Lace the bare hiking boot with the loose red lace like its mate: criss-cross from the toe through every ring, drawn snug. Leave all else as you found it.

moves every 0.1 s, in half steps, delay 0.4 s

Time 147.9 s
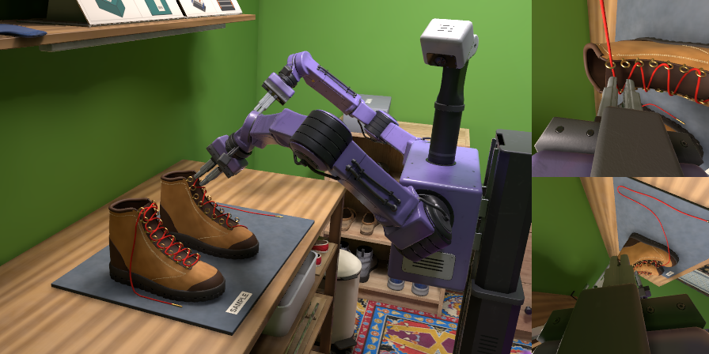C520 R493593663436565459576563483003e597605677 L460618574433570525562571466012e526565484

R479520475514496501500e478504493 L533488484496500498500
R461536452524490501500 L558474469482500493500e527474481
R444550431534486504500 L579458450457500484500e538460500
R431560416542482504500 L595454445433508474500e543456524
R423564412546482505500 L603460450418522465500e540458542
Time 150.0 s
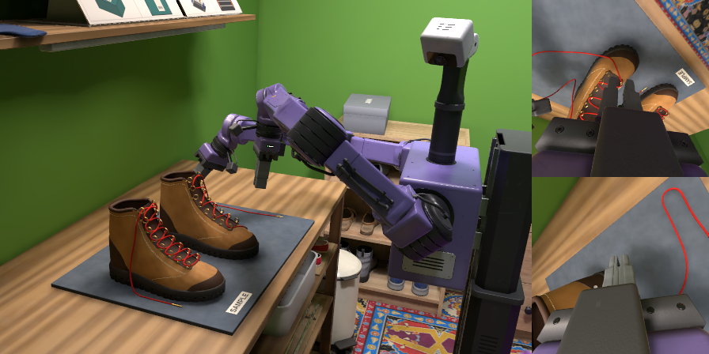C520 R447639615438578504555540573003e557612645 L498619568487599494517496402012e525565490

hold
hold
hold
hold
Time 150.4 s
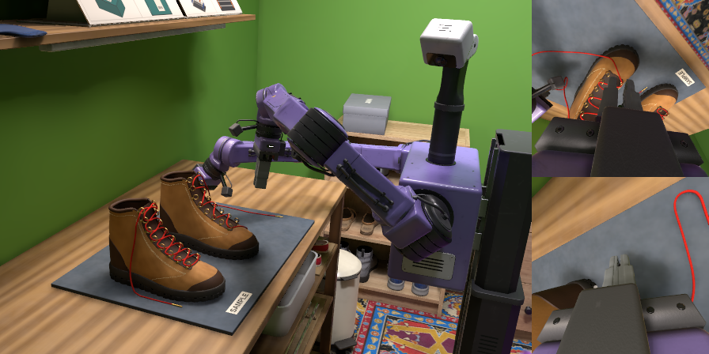C520 R442653614438578506546530584003e555617640 L498619569487599494517496402012e525565490

R500502500500500500511
hold
hold
hold
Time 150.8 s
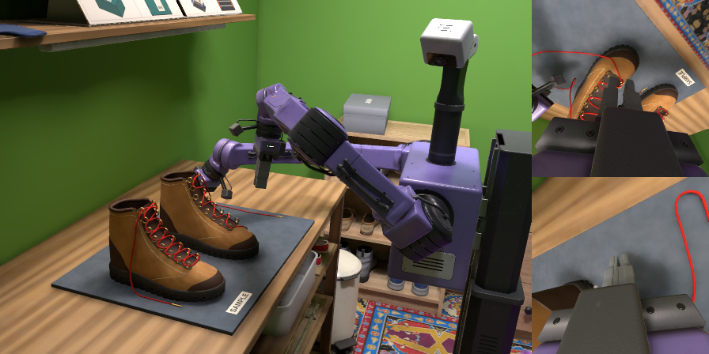C520 R442654614438578506545529584003e555618639 L498619569487599494517496402012e525565490

hold
hold
hold
hold
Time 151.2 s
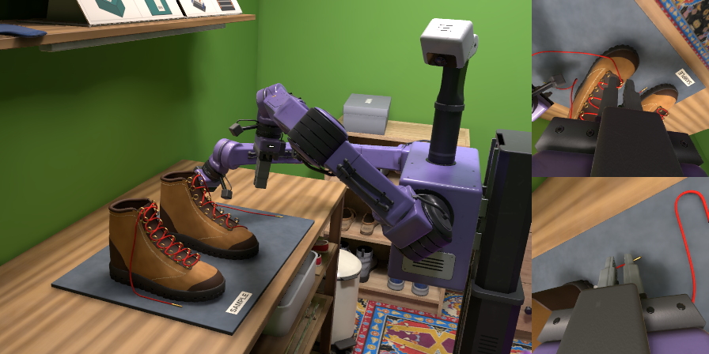C520 R442654614438578506545529584014e555618639 L498619569487599494517496402012e525565490

hold
R502474500 L500502500500502500518
R506448504498502500500
R529422524492512498500e514470529
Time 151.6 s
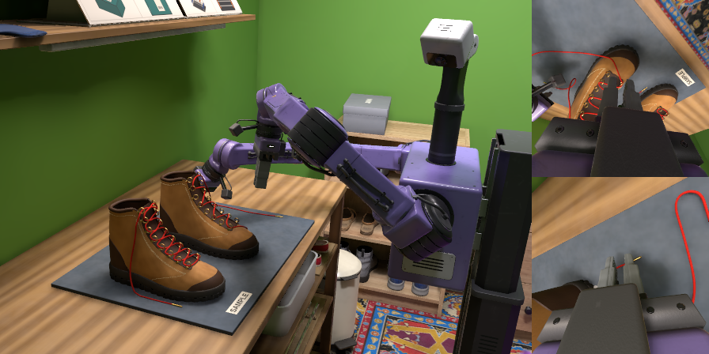C520 R442654614438578506545529584014e555618639 L498619569487599494517496402012e525565490

R557418547484524493500
R590430575477536489500
R611446594469544486500e567474598 L502504504
R624462605465548484500e582484603 L507514520500504498500
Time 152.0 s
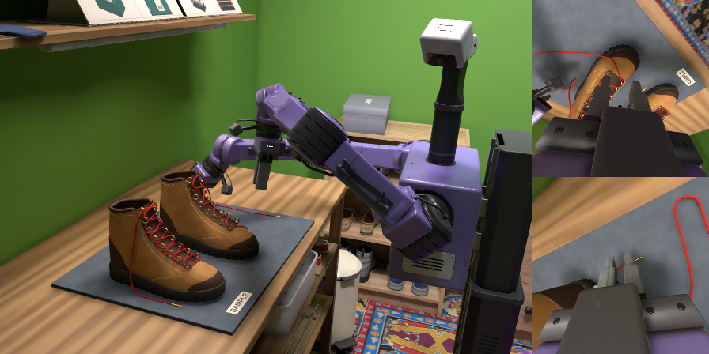C520 R442649615438578506546530584014e555616640 L498619569487599494516496401030e525565490

R628466607465550484500e587482595 L512526543500508496500
R628470607465550484500e595482587 L520540571500516494500
R628470605465552484500e594480575 L525552592500520492500
R628470605463552482500e600480568 L528560606502524492500
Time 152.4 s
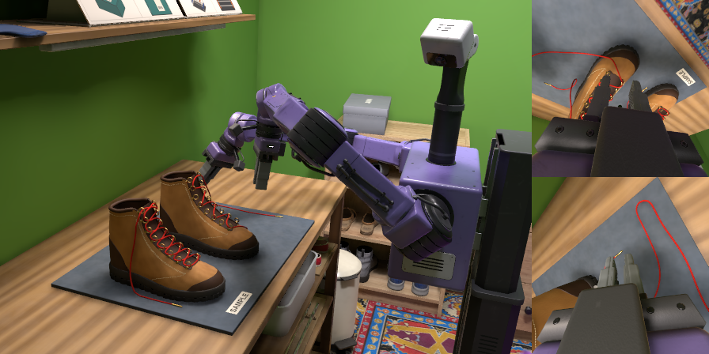C520 R456638627443582507563537568014e562612651 L498619569487599494516496401030e525566490

R628468605463552482500e599480558 L530564612502526492500
R628468603463550482500e599480550 L532564614502526492500
R629470601465550482500 L534566614502526492500
R621470597467548484500 L532564614504526492500
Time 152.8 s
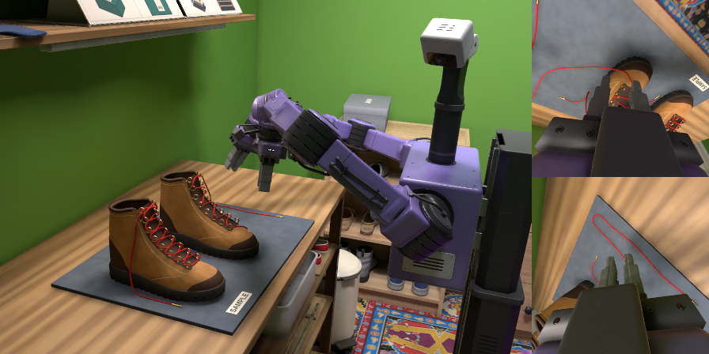C520 R480631646453588505584542535014e581609670 L502627583491599495505495400030e522570503

R611472588469544486500 L530564614504524492500
R590476571475536489500 L530562610504524492500e527568600
R567484554481526489500 L528558602504522494500e533568596
R540492532488516493500 L523548585504520496500
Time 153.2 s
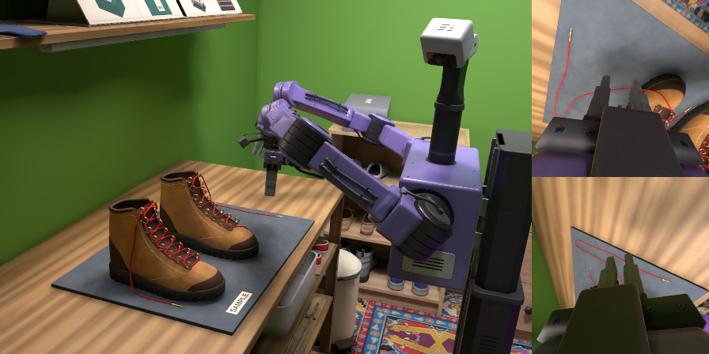C520 R498626661461592499592539505014e594607676 L506636599495600496492496400030e522576516

R519498515494508496500 L516538565504514496500
L510524539
L505512518502504500500
hold
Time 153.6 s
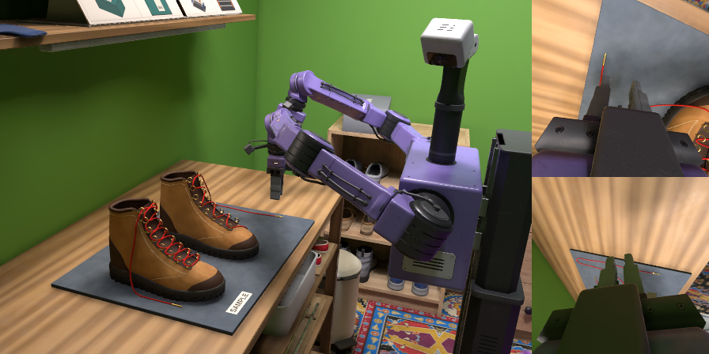C520 R513622673466594493593532482014e608605680 L511646617499600498479498402030e525587533

hold
hold
L494522500500500500492
L488544501500502500500
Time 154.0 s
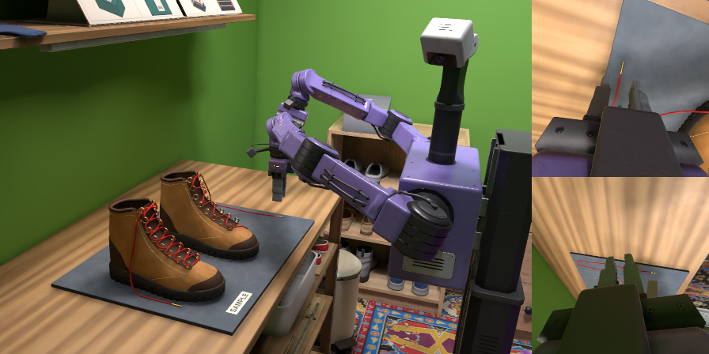C520 R514622674467594492593531479014e609605680 L513649624500600500474500404030e530593542

L482568503
L482574503
L486566503502502500500
L492550502
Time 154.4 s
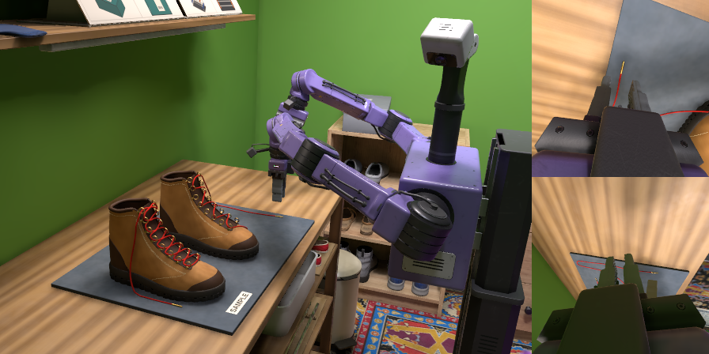C520 R514622674467594492593531479014e609605680 L513651624500600500473500404022e530594542

L496530500
hold
L500506500500500500500
hold
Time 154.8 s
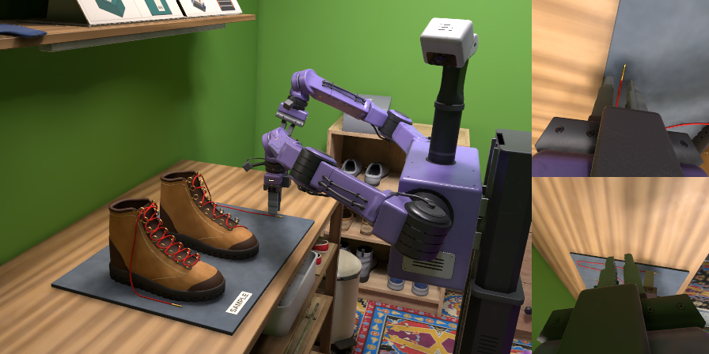C520 R514622674467594492593531479014e609605680 L510662625500600500472500404022e529599543

hold
hold
L500502500500500500478
hold
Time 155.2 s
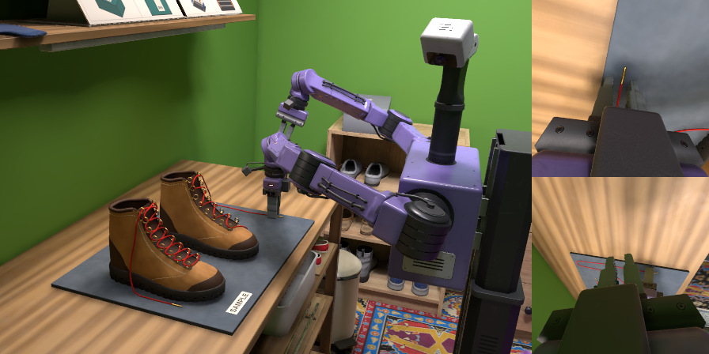C520 R514622674467594492593531479014e609605680 L510664624500600500472500404023e529601543

hold
hold
hold
hold
R493506480498498502500 L498476498
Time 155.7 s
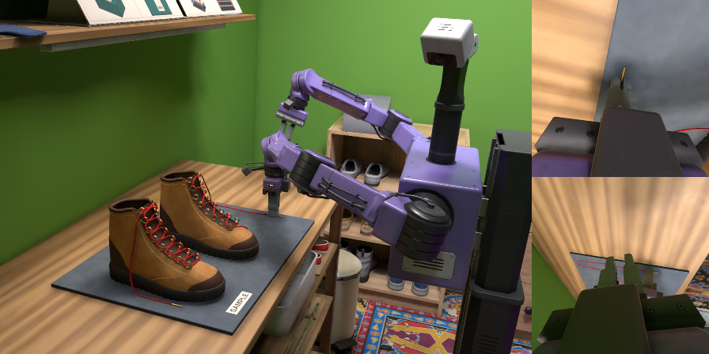C520 R514622674467594492593531479014e609605680 L510664625500600500472500404003e529601543

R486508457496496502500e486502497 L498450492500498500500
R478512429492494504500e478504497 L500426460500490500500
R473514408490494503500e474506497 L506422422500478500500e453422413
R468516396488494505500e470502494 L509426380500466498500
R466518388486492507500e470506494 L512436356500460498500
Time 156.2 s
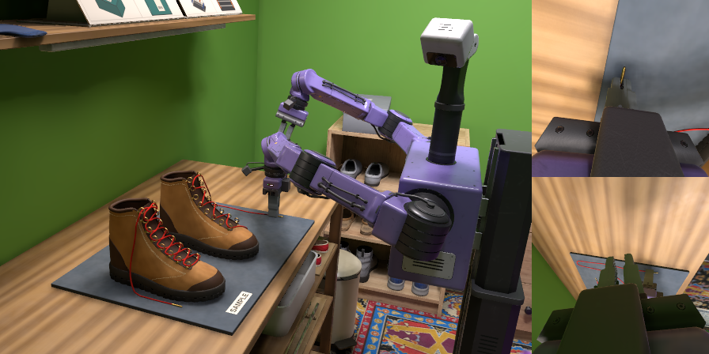C520 R514622674467594492593531479014e609605680 L510664625500600500472500404003e529601543

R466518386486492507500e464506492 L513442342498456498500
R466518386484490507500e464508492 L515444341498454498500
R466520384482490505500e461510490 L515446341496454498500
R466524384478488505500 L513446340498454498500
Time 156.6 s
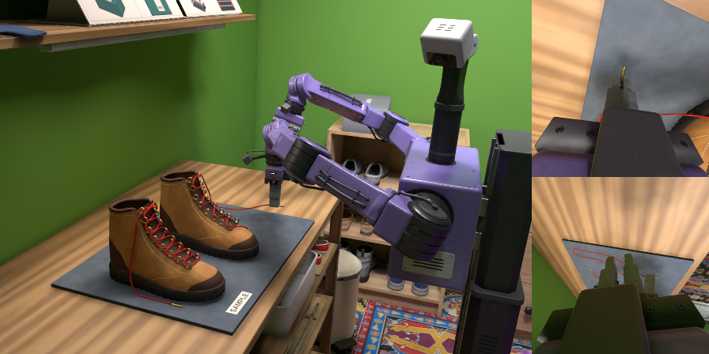C520 R510624661465593486593532481014e606606679 L510651615499600501481501402004e523590532

R466526384474488505500 L511446340498452498500
R466528384470486506500e457524486 L503448346500446500500
R466528384468486506500 L477454365504428504500
R466528384468486506500 L448464385508410508500
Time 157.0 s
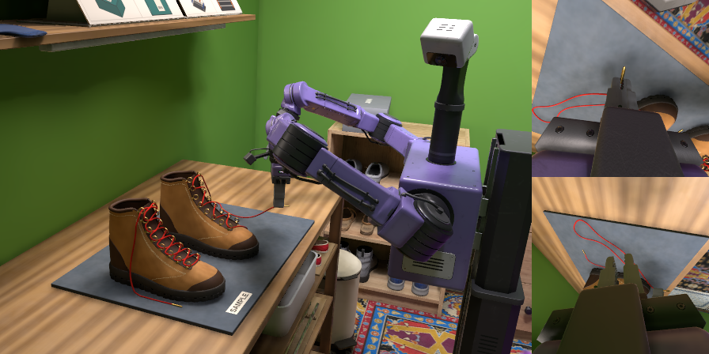C520 R504627642463590476593534483014e600607678 L512641589499600501507501400003e518576506

R466528386468486504500e453532477 L421472403511396515500e547480408
R466528388468486504500e451536475 L410482421511390519500e544482434
R466528388468486504500e450542471 L404506465506392528500e530470502
R468526388468486506500e452542467 L401534513500396538500e516456577
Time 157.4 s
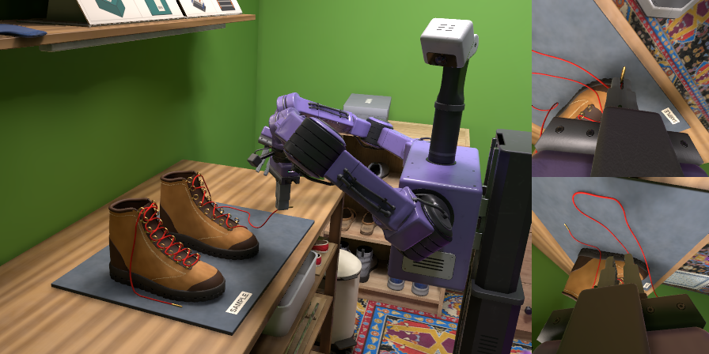C520 R498631620463583457593533484014e591612675 L512631562497600503542504410003e526567476

R470526394470486506500e454542465 L407558549492410542500e503456630
R473524406472488506500e458540466 L418568562490428537500
R476520423476490505500 L441566551494454528500
R481514439482492503500 L462554534497476516500
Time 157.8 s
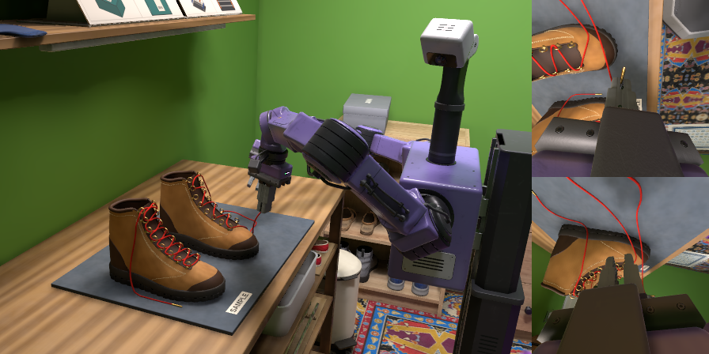C520 R493635603465574442593533486014e584617672 L499629550487599504582513444003e531565468

R490510461 L483536517
hold
R500504496498500500500
hold
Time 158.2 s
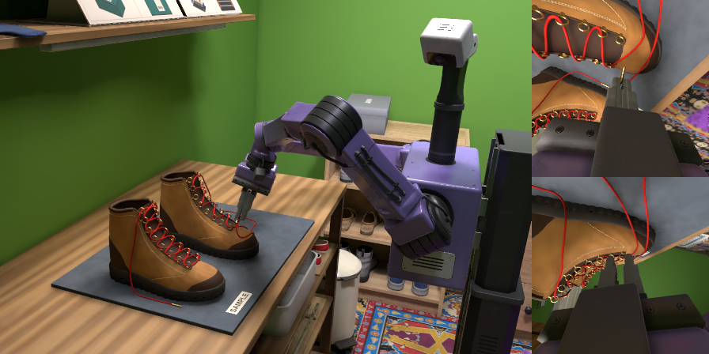C520 R488639587468562429594533487014e577624666 L486638559468594489594530484003e530560490

hold
hold
R498504498500500500497 L498506502
R498506494500500500497 L498508504498500500500
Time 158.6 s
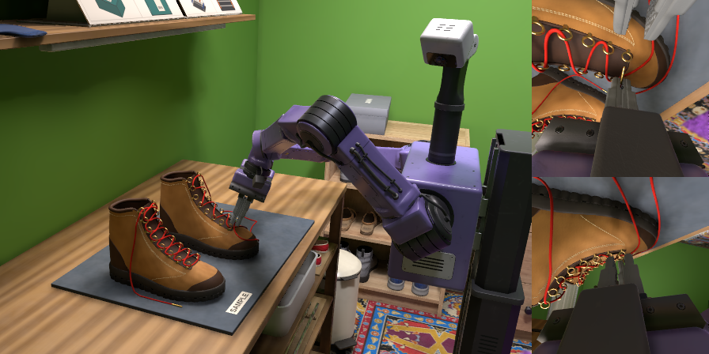C520 R487640582470559425594533488014e575626664 L483642561466593487594533487003e529561495

R497510490 L500510508
R495512486502502500500 L500508508
R495514482 L501506510502502500500
R493516480 L501504512506502500500
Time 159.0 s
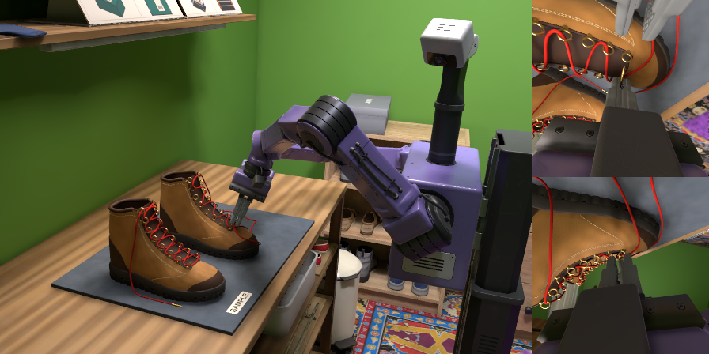C520 R487640581470559425594533488011e575626664 L483643561466593487594533487003e529561495

R493518478500502500500 L501504514512504499500
R493520478e489510487 L501506518518506497500
R493516480500502500500 L501508518522508497500
R493514484 L501508516522508497500
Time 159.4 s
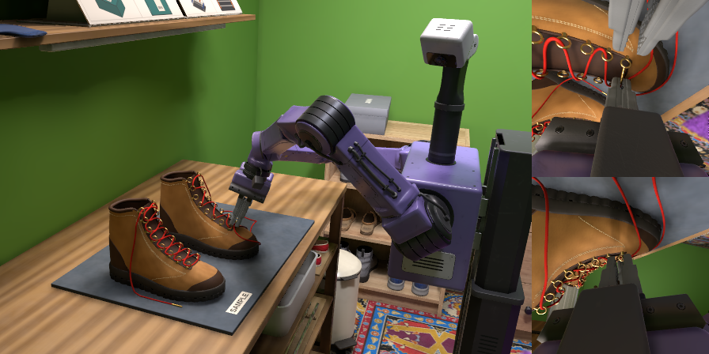C520 R486641579469559425594533487011e574626663 L483644562466593487594533487003e529561497

R495512488 L501506512518506497500
R496510492502500500500 L502504508512506499500
R498506494 L500504506508502498500
L500504504504502500500
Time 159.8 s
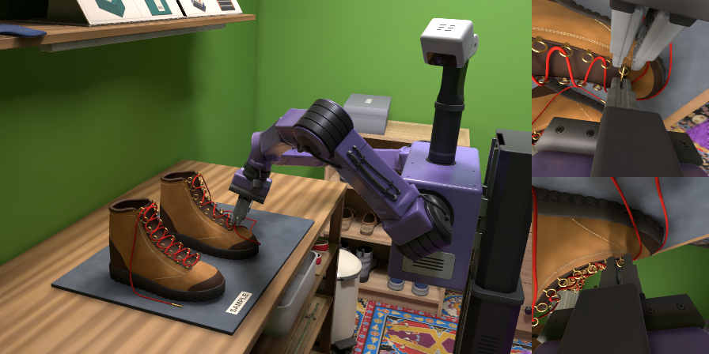C520 R485644575468559426593533486011e572627661 L483644565466594497593533487003e527562494

hold
R500502500 L500502500
hold
hold
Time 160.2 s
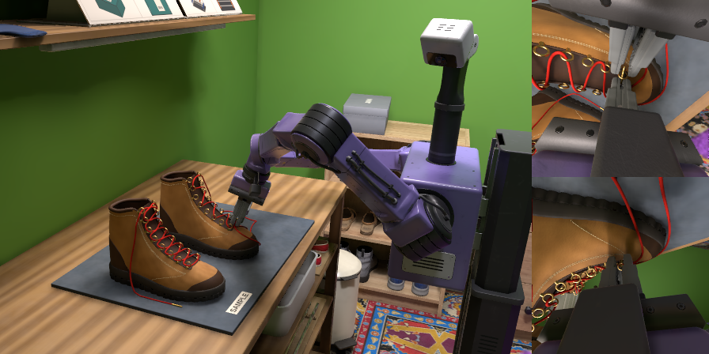C520 R484645574468560426593533487011e571628660 L483645567467594505593533487003e526563490

R500502500500500500489
hold
hold
hold
hold
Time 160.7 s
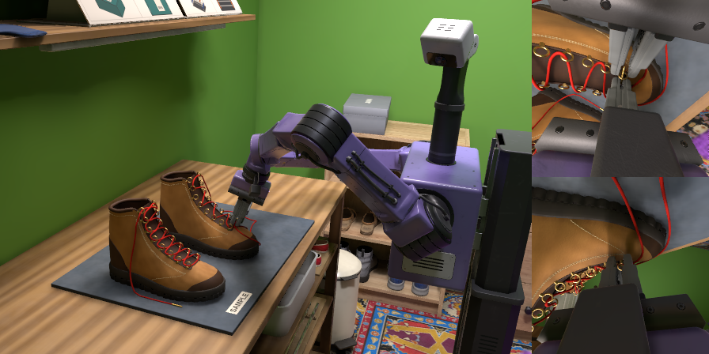C520 R484645574468560426593533487003e571628660 L483645567467594506593533487003e526564489

hold
L500502500500500500510
L500502500500500500509
hold
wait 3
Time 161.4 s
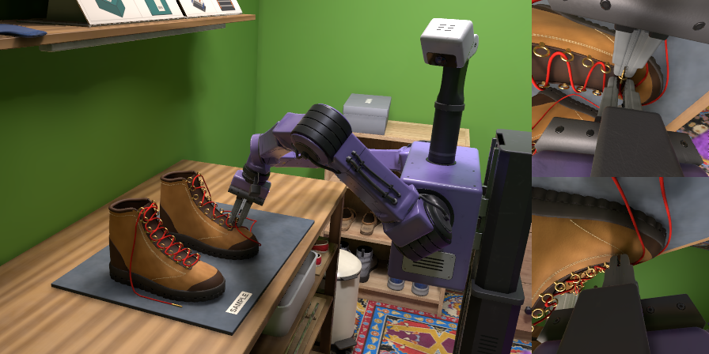C520 R484645574468560426593533487003e571627660 L483645567467594506593533487013e526564489

R500502504
R502502508
R503502516
R505502522
R504502530
R506504536 L502498498
R508504538505502490500e511490513 L506478492502496498500
